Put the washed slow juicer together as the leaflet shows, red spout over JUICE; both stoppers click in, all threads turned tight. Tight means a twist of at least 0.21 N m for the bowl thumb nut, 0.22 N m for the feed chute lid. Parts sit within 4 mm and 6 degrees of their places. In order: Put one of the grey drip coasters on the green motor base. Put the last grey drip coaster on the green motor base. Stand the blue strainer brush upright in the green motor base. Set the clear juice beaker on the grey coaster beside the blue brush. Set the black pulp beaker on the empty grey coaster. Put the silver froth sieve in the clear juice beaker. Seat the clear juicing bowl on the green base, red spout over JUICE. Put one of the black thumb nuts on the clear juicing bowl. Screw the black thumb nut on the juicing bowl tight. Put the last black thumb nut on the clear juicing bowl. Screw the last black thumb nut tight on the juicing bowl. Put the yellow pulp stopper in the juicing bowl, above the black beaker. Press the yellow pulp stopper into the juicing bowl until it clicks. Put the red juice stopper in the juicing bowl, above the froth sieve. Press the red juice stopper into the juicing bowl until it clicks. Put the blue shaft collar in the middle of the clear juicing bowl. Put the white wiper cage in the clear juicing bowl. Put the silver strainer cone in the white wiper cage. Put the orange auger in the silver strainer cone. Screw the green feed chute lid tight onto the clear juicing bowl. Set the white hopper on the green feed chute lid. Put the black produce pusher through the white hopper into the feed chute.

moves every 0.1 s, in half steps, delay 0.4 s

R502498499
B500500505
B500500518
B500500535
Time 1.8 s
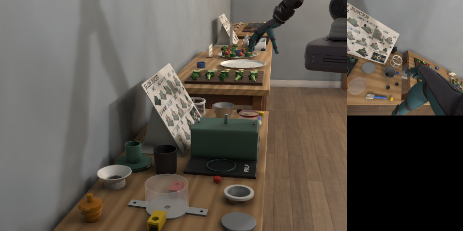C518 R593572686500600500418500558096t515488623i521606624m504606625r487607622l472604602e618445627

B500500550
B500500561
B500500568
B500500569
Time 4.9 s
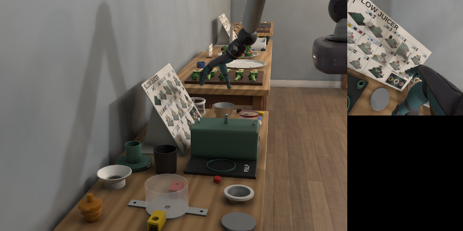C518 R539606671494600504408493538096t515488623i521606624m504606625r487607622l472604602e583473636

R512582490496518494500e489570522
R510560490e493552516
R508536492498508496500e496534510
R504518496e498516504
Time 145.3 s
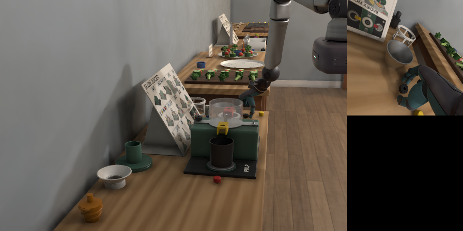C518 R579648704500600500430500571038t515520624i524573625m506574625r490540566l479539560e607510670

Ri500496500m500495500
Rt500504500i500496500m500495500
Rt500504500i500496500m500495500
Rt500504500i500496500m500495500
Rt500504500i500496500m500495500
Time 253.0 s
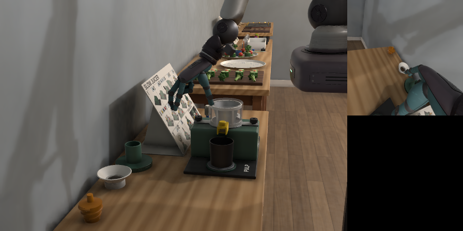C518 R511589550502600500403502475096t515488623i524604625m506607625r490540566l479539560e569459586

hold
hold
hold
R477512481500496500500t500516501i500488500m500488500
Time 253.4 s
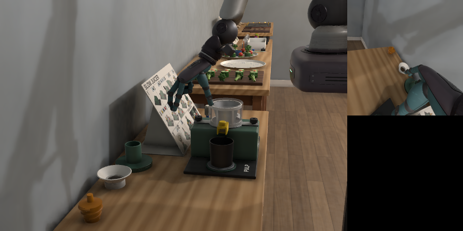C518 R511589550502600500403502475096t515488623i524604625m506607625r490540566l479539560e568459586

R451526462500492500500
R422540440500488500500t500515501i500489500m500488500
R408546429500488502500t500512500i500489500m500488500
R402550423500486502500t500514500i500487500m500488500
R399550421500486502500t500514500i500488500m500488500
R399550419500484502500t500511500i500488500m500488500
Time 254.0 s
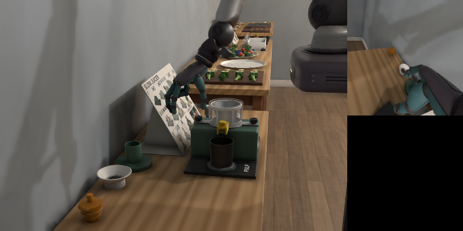C518 R506591547502600500404502472077t515502624i524593625m506596625r490540566l479539560e564461585

R397552419500486502500t500508500i500489500m500488500
R397552421500486502500t500501500i500495500m500490500
R397552421500486502500t500502500i500496500m500495500
R397550421500484502500t500503499i500497499m500498499
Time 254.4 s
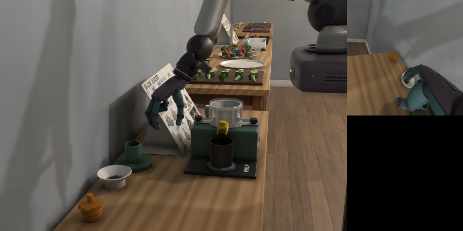C518 R490600535502600500406502465049t515517624i524579625m506582625r490540566l479539560e548469577

R397550421500484502500t501519496i499489498m500492497r500500498l500501498
R397550421500484502500t500506499i500497499m500496499r500499500l500500499
R399552421500486502500t501515496i499493499m500491498r500500498l501500498
R399552421500486502500t499491502i501506501m500504502r500500501l501500501
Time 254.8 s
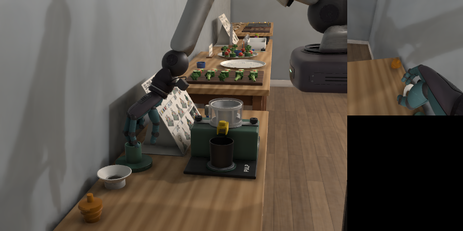C518 R473608522501600500410501457035t515521625i524571625m506571625r490540566l479539560e534480566

R400550423500486502500
R408544431498486502500
R422536440498488502500r500500501
R451524462
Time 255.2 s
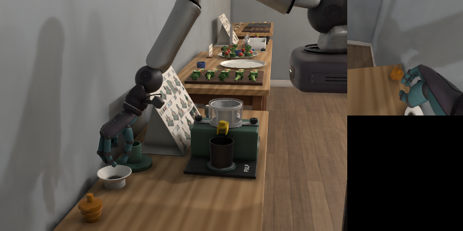C518 R456617509501600500414501450014t516535622i523563624m506564623r490540565l479539558e525492554

R475510481
hold
R500498500500500502500
hold
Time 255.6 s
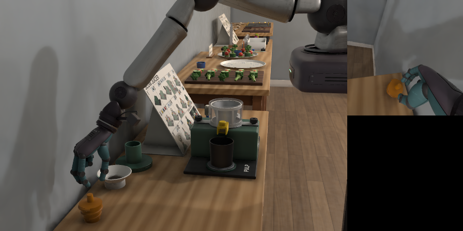C518 R441624498501600500418501443030t515524624i524570625m506570625r490540566l479539560e519508543

hold
R500516502500500502500
R500532502
R500546504
R502546504
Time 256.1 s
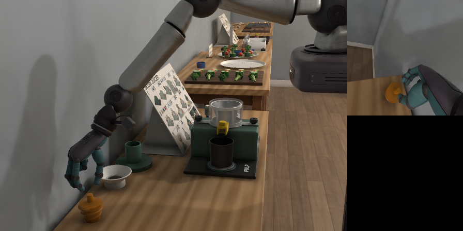C518 R439625496500600500418500443031t515524624i524570625m506570625r490540566l479539560e518512541

R502538502
R502526502
R502514500
hold
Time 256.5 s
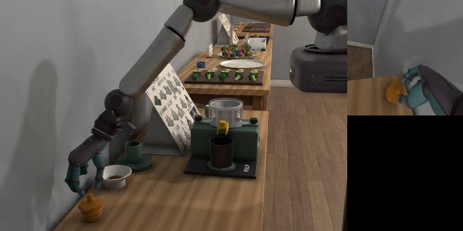C518 R439629496500600500418500443031t515524624i524570625m506570625r490540566l479539560e518516541

hold
hold
hold
hold
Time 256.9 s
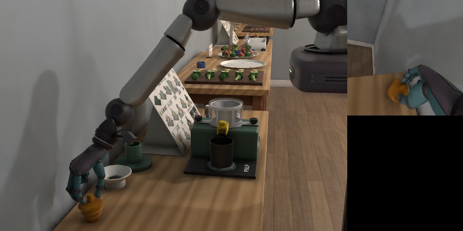C518 R439635497500600500418500443031t515524624i524570625m506570625r490540566l479539560e518521541

R504498502
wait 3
Rt500506500i500496500m500495500
hold
Ri500496500m500495500
Rt500504500i500496500m500495500
Rt500504500i500496500m500495500
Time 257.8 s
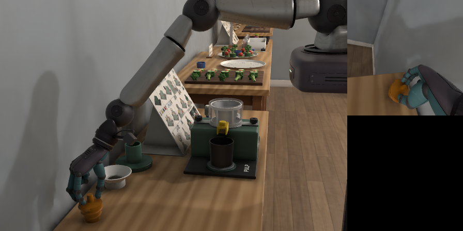C518 R439635496500600500418500443031t515524624i524570625m506570625r490540566l479539560e518521541

Rt500504500i500496500m500495500
Rt500504500i500496500m500494500
Rt500499500i500496500m500495500
Ri500496500m500494500
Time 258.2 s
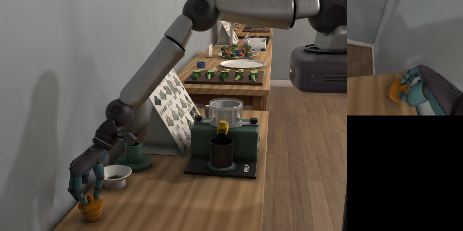C518 R439635496500600500418500443018t515531624i524564625m506563626r490540566l479539560e518521541

Ri500496500m500499499
Ri500496500
Ri500495500
Rt500502500i499498500
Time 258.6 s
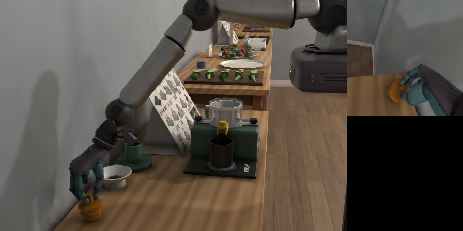C518 R439635496500600500418500443011t515532625i524560625m506558626r490540566l479539560e518521541

Rt501507498i499498499m500497499r500500499l500500499
Rt501511497i499498498m500496498r500500497l500500497
Rm500496499
Ri499496498m499496498r500500497
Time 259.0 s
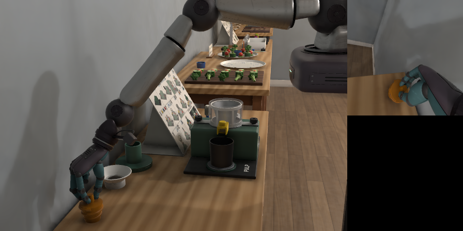C518 R439635496500600500418500443011t515531625i525556626m506557625r490540566l479539560e518521541

Rt501509497i499495498r500500497l501500498
R510484510500502502500l501501498
R525462525500506502500m500496499r500500497l501501498
R545442547500510500500r500500497l500500498
R566430566500516500500
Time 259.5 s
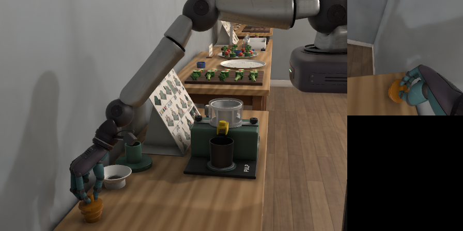C518 R439635496500600500418500443008t515533624i524557625m506556625r490540563l479539557e518521541

R583428581500520500500t501510497i498494498m500496498r500501497l500500498
R589428587500522500500t501511497i498493498m500495498l500501498
R593430591500522498500t501513496m500494497
R593432591500522498500i498492497r499501499l500501499
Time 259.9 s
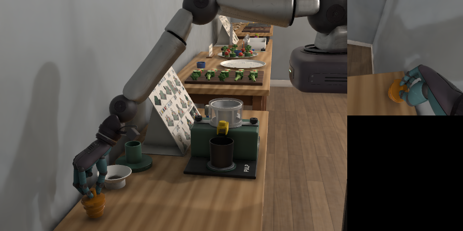C518 R442631499499600500417499445008t515533624i524557625m506555625r490540560l479540554e518515544

R593432591500522498500l500501499
R593432591500520500500r499501499e560414568
R593432591500520500500e566420568
R593434591500522498500e572424566
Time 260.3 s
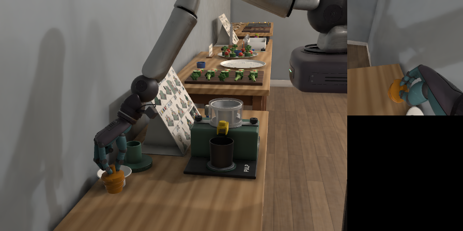C518 R455620512499600500411499455007t515534624i524557625m506555625r491541557l479541552e523497555

R595436593500522498500e578426562
R595438593500522498500e584430557
R597442595500522500500
R597444595500522500500
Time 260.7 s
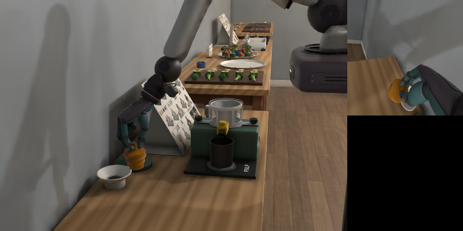C518 R469609527499600500406499465007t515534624i524556625m506555625r490542556l478542551e532482566

R597446595500522500500
R597448595500524498500
R597452595500524498500
R599454595500524498500
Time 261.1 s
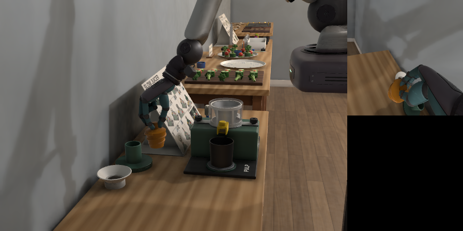C518 R484599542499600500403499477007t515534624i524556625m506555625r490542556l478542551e546471576

R599458597500524500500
R599458597500524500500
R601462597500524500500
R601462597500522498500
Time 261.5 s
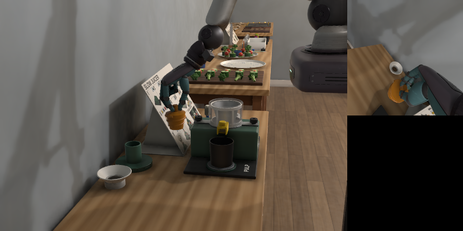C518 R499591557499600500400499490007t515534624i524556625m506555625r490542556l478542551e562461584

R601464597500524498500
R601464599500524500500
R601464599500524500500
R601466599502524500500
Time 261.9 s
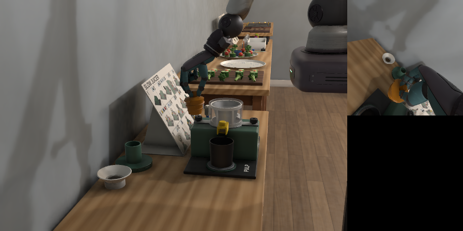C518 R515584573499600500400499504007t515534624i524556625m506555625r490542556l478542551e582455588

R587488583502520500500
R560524556500514500500
R531544527
R510540512
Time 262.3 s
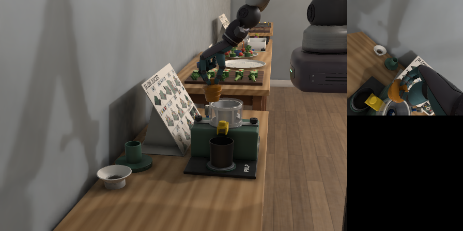C518 R531579588499600500401499517007t515534624i524556625m506555625r490542556l478542551e604451589

hold
R502506500502500498500
hold
hold
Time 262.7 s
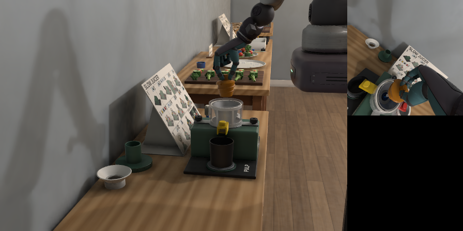C518 R542580599499600500403499526007t515534624i524556625m506555625r490542556l478542551e616454591

hold
hold
hold
R500498498
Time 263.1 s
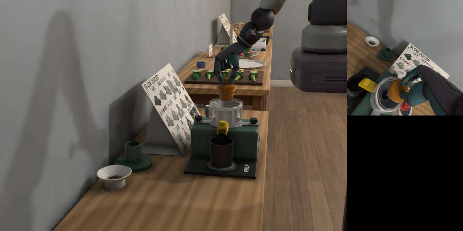C518 R542583600500600500403500526007t515534624i524556625m506555625r490542556l478542551e615455593

hold
R500500496
Rt501512497r500501500
R500500498
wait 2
R500512496502500504500e501516520
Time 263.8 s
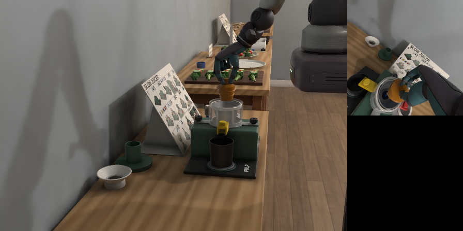C518 R542583600500600501403500526007t515534624i524556625m506555625r490542556l478542551e614455593

R500530494504500506500e495530538
R500554494e484550559
R500568498e474562567
R500568500e472562561
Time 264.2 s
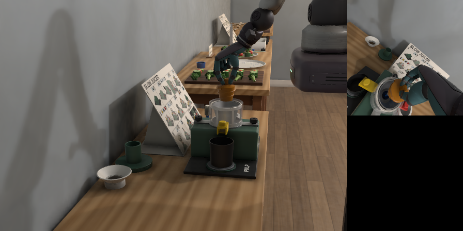C518 R542583600500600501403500526007t515533624i524556625m506555625r490542556l478542551e614455593

R502556500502500500500e478552549
R502534498
R502516498
hold
